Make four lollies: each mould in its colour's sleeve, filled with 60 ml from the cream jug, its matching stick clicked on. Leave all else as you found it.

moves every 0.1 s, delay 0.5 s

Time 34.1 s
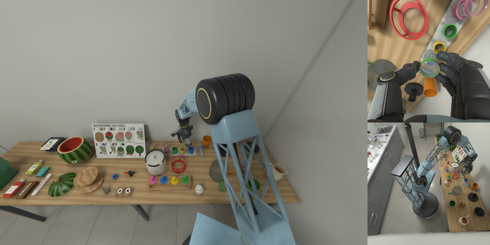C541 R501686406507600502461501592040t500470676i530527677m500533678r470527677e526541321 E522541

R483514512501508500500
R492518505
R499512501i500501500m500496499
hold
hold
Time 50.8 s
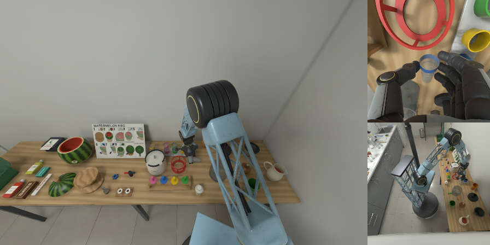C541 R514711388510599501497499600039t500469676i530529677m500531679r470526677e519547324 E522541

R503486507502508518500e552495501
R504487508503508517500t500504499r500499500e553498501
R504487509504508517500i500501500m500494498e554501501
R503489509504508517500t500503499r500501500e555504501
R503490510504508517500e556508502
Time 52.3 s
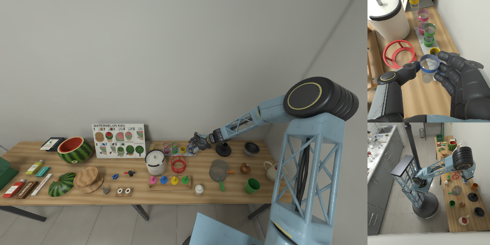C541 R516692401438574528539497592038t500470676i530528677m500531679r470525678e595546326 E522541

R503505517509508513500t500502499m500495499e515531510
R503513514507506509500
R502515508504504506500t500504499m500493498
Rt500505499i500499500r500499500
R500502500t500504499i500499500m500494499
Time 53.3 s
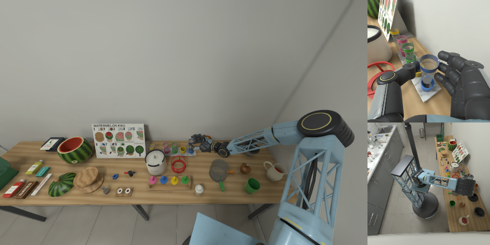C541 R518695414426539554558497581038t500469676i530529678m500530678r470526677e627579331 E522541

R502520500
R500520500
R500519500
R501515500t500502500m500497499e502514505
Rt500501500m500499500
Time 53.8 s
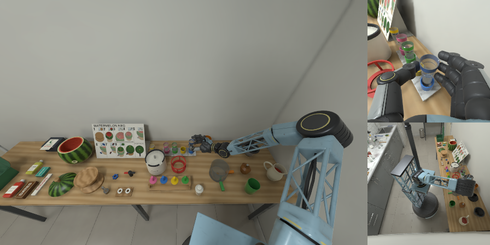C541 R519698414426539554558497581039t500469676i530530678m500530679r470526677e628580331 E522541

R500501500t500499500i500501500m500501500r500501500
hold
Rt500499500i500502500m500501500r500502500
Rt500498500i500502500m500501500r500502500
Rt500495500i500505500m500505500r500506500
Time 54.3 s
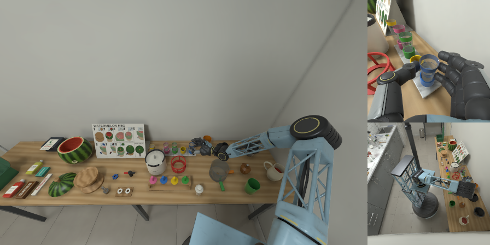C541 R520707414426540554558498581039t500468676i530530678m500531679r470526677e628588335 E522541

Rt500492499i500508500m500507499r500511500
hold
Ri500503500m500503499
hold
hold
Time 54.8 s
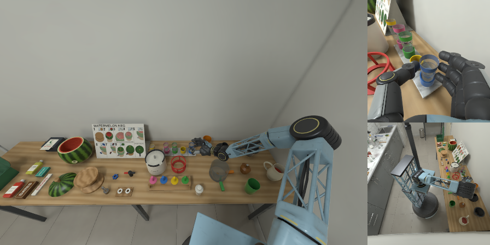C541 R519707414426540554558498581043t500466676i530532678m500533679r470528678e628588335 E522541

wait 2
R502488498
R503477497500499499500
R502470497499497498500
R498472498498494496500t500499500i500501500r500501500
R493477499497491494500e490471491
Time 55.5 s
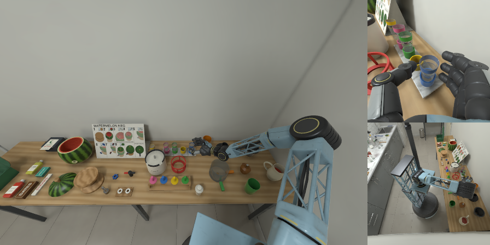C541 R520707414426540554558498581057t500459675i530538678m500539678r470538678e628588335 E522541

R490482500496489492500e473467499
R487485501496487491500e453458505
R486485501496486490500e440454506
R485484500495485489500e434456505
R485484499494485489500e434462503
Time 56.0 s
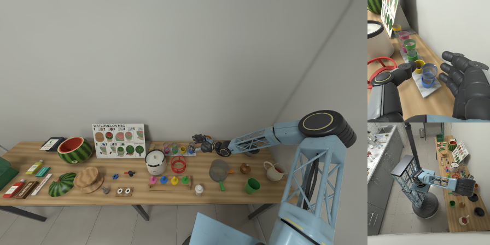C541 R519696412425544549554497584057t500459675i530539678m500539678r470538678e628578330 E522541

R482485500494487489500e436468502
R479487500494490489500e439475500
R472489500495494488500e441479499
R465492500494498488500e448484498
R457496501494503488500e455488498
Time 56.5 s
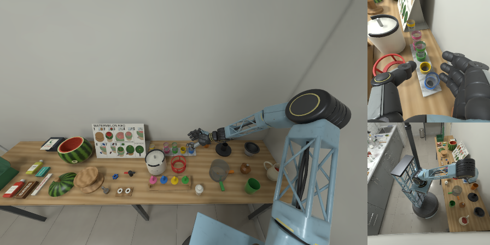C541 R513688412424559528532496595058t500458675i530539678m500539678r470539678e606558331 E522541

R453500501494508487500e456492499
R452502501495510488500e453493498
R454502500496510489500e450494496
R457502500497510490500e449496495
R459502501497510490500e448498494
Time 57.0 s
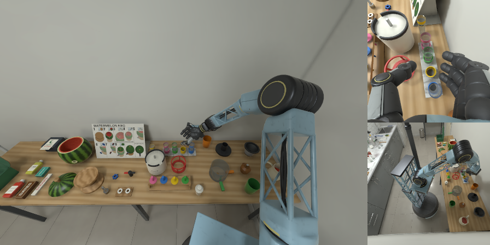C541 R499682412434575512520502598058t500458675i530539678m500539678r470539678e577546331 E522541

R459502500496510490500e446501493
R460503501496510490500e446504493
R459502501497510490500e446507493
R458502501497510490500e447510493
R455503501496510489500e447515494
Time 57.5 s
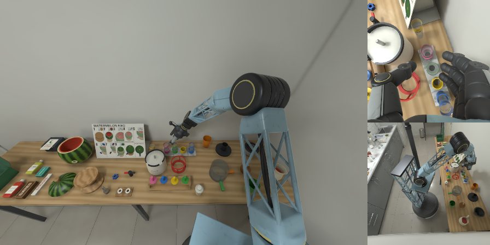C541 R476683412452586515536504593058t500458675i530539678m500539678r470539678e553543330 E522541

R451505501496511489500e448522498
R452511501497510490500e453528502
R459519501498507493500e460530504
R469525501499504496500e469528505
R478524500
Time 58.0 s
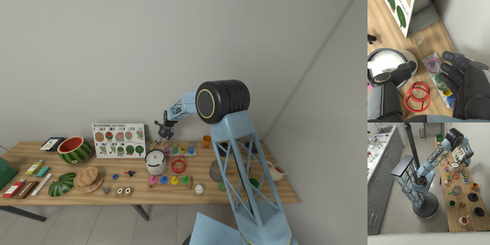C541 R455685413470594515552503585058t500458675i530539678m500539678r470539678e527546327 E522541

R487517499
R495508499
hold
hold
hold
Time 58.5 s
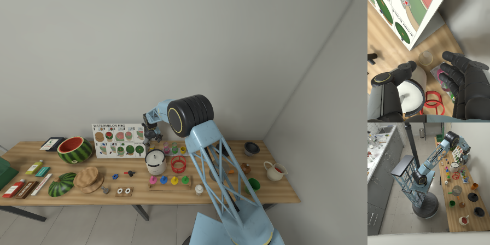C541 R435693413484598513563500578058t500458675i530539678m500539678r470539678e505559328 E522541

hold
R500511500t500501500i500499500m500499500r500499500
R500522499r500500501
R500528498t500505500i500498500m500498500r500498500
R499523499t500502500i500498500m500497500r500498500
R500514499t500504500i500495500m500495500r500495500
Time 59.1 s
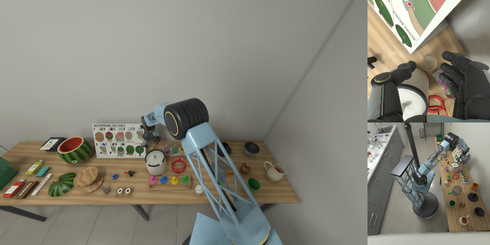C541 R433697413484598513563500578058t500458675i530539678m500539678r470539678e502563328 E522541

R500506500t500504500m500495500r500495500
Rt500504500i500495500m500495500r500495500
Rt500504500i500495500m500495500r500495500
Rt500504500i500496500r500496500
Rt500501500i500500501m500500501r500500501
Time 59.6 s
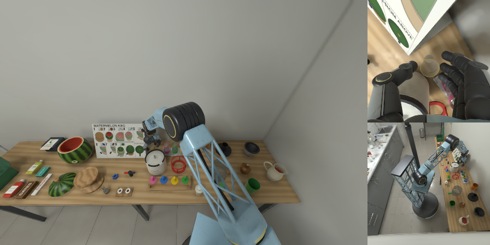C541 R432707412484598513563500578053t500461676i530537678m500537678r470537678e500568331 E522541

R500498499t500504500i500499500m500498500r500499500
R500487499t500508498i500497499m500495499r500497499
R501473500t500510497i500495498m500494498r500495498
R504456501500497500500m500493498
R509448501500493500500t500509498i500496499m500490497r500496499
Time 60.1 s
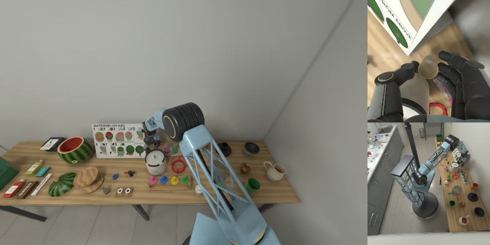C541 R432708412484598513563500578042t500466676i530530678m500531678r470530678e500569331 E522541

R516445501499490500500t500507499i500497500
R524448501499488500500
R534454502499487500500m500490498
R542461502499487500500t500505499m500491498
R550471502499487500500t500503500i500501501m500492499r500501501
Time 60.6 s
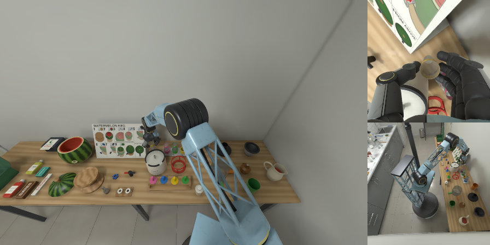C541 R433695412483598513560500580039t500470674i530527677m500532678r470526677e502564329 E522541

R554479502499487500500t500501500i500502501m500493499r500502501
R557488502499487500500t500501500i500503501m500494499
R558493502499486500500t500501500r500502501
R558500502499486500500t500501500m500495499
R557505502500487500500
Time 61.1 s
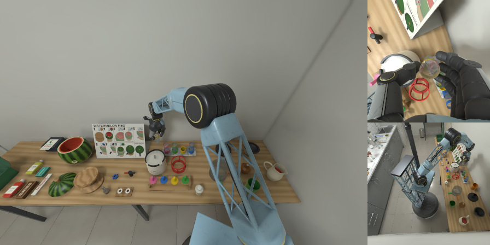C541 R449672413481598509542500591039t500470675i530524677m500532678r470524676e518548325 E522541

R554516502500487500500t500501500i500501500m500496499r500501500
R549526502499487500500
R539539502499489500500i500501500r500501500
R528546501499491499500t500501499
R515542500500494499500i500501500
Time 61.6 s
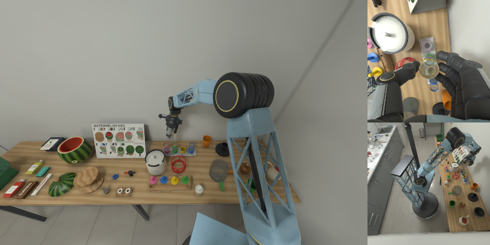C541 R478668414480598504519500598040t500468676i530527678m500531679r470527678e539541325 E522541

R506532500500497500500
R502518499t500503499i500499500m500495499r500499500
Rt500506499i500498500m500494499r500498500
Rt500508498i500497499r500497499
R500499500t500507498
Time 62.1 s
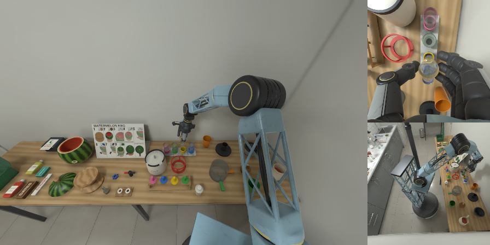C541 R498685415479598500500500600041t500467676i530528678m500531679r470528678e553546332 E522541

R500501500t500504499i500499500r500499500
R499508500500500498500t500502500i500501501m500494499r500501501
R498516499500500497500t500501500m500495499
R498523500t500501500i500501500r500502500
R500524500t500501500i500501500e499513510
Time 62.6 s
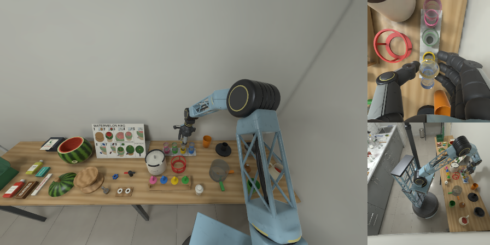C541 R499691415479598499498500600039t500469675i530526677m500531679r470526677e554550336 E522541

R501523500t500501500m500496499e501513509
R500519500t500501500m500497499e500511507
R499512499t500501500m500499500e499507504
R500504500t500500499m500501500
Rt500499500
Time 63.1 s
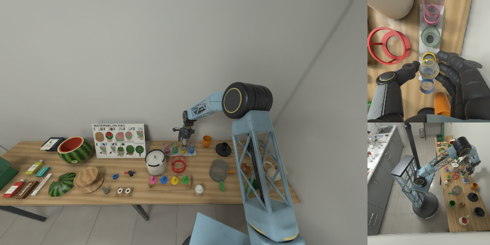C541 R498698415482598499498501600040t500468676i530527678m500531679r470527678e551553338 E522541

Ri500501500m500501500r500501500
Rt500498500i500502500m500502500r500502500
Rt500497500i500504500m500504500r500504500
Rt500493500i500508500m500506500r500508500
Rt500495500m500504499
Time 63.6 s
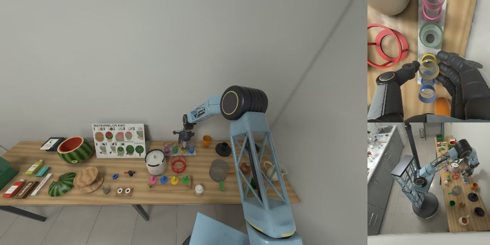C541 R498705415482598499498500600041t500467676i530527678m500532679r470527678e551558341 E522541

Ri500505500r500505500
Rm500500499
hold
hold
hold
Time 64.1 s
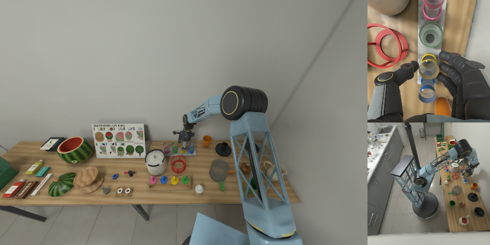C541 R498705415482598499498500600051t500463676i530533678m500537679r470533678e551558341 E522541

R501485500t500496500i500504500m500503500r500504500
R503470499500501500500t500493500i500507500m500507500r500507500
R515461495501506501500t500490500i500510500m500510500r500510500
R529466490500512502500t500489500i500511500m500511500r500511500
R543474487500520504500t500488500i500512500m500511500r500512500
R548481486501526505500t500488500i500512500m500511500r500512500
R548487484501531506500t500488500i500511500m500511500r500511500
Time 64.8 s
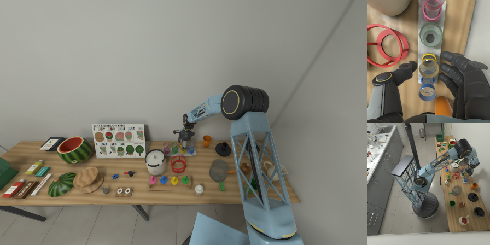C541 R498701415482598499498500600056t500459676i530538678m500539678r470538678e551557340 E522541

R545491485502533506500t500488500i500511500m500511500r500511500
R543495486503533505500t500488500i500511500m500511500r500511500
R542496486503533505500t500491500m500508500
R542497485504533505500
R543498486505533504500
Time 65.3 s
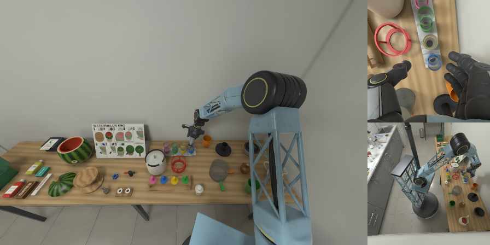C541 R516687410477597508530499596088t500444676i530556678m500555678r470556678e561541328 E522541

R542499486505533503500
R541499486505533502500
R541500486506533501500
R540500486506533501500
R540500486506534500500
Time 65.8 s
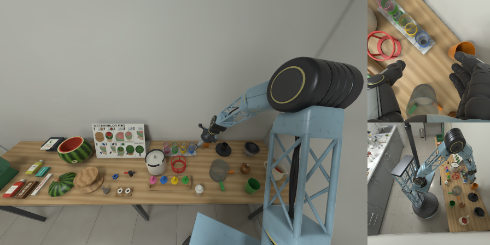C541 R538685403478594527578500562114t500431676i530568678m500568678r470568678e569530315 E522541

R541500487506534499500
R540500487506533498500
R540500488506533497500
R538501489506532496500
R535501490505530496500
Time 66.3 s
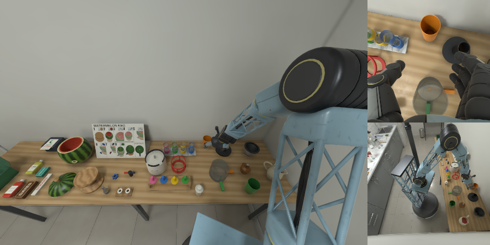C541 R560684397496589545600501508115t500430676i530568678m500568678r470568678e569524307 E522541

R534501490504529495500
R533501491503528495500
R531500492503526495500
R529500494503525495500e478513514
R529500494503524495500e496510515
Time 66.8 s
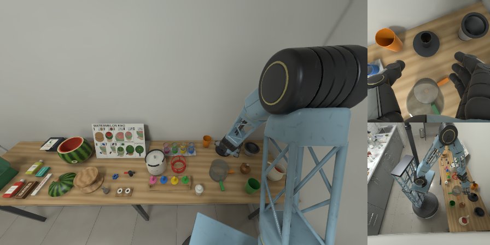C541 R581684390525584548588501452115t500430676i530568678m500568678r470568678e556523305 E522541

R530502493502525495500e505511517
R535501493502528494500
R539501492501531493500
R541500491501533493500
R542501491500534493500
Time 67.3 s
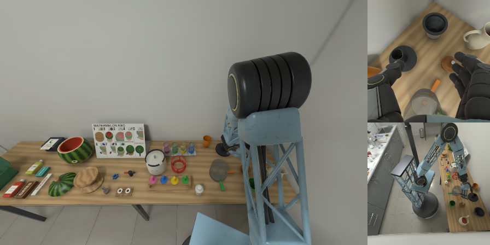C541 R598684385551579535556501417115t500430676i530568678m500568678r470568678e540528310 E522541

R543501491500534493500
R543501491499534493500
R543501491498533494500
R545501490497533494500
R549501489497533494500e534537530
